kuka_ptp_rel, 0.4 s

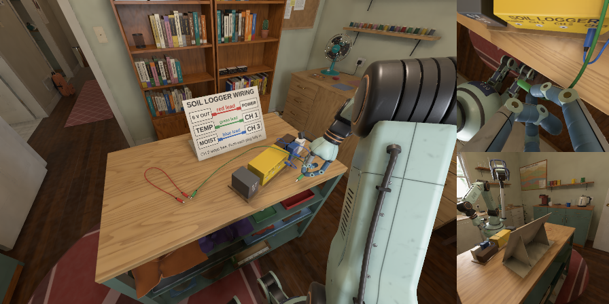R joints 56 20 98 25 75 31, 283 -309 919, 5 38 -92, -15 -91 -39, 12, tips 0 29 102, 7 1 143, -7 1 143. Torso joints 155. Base. Camera 54 167 1413, 65 -38 -66, -51 -86 0

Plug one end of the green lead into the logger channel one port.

PTP_REL {A1 0.84, A2 -1.87, A3 6.43, A4 5.31, A5 -7.30, A6 10.13}
GRIP(0.0)
